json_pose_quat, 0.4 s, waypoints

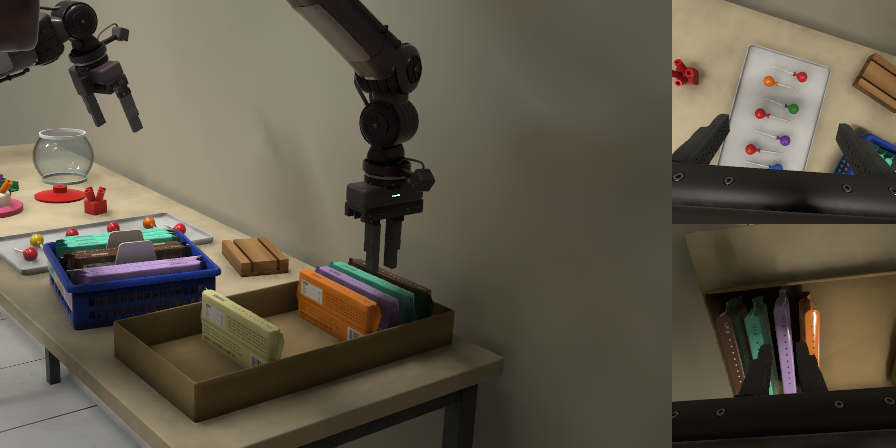R 429 -512 134, 0 0 -100, -98 21 0, 24. L 450 161 241, 37 -6 -93, -2 -100 6, 110. Base. Camera -587 -1284 564, 73 62 -28, 66 -75 4
{"right": {"position": [0.429, -0.512, 0.134], "rotation": [0.001, -0.630, 0.777, -0.001], "gripper": 0.024}, "left": {"position": [0.450, 0.161, 0.241], "rotation": [0.032, 0.981, -0.002, 0.189], "gripper": 0.110}, "base": [0.000, 0.000, 0.000]}

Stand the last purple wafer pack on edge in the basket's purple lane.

{"right": {"position": [0.428, -0.512, 0.090], "rotation": [0.000, -0.633, 0.774, 0.001]}}
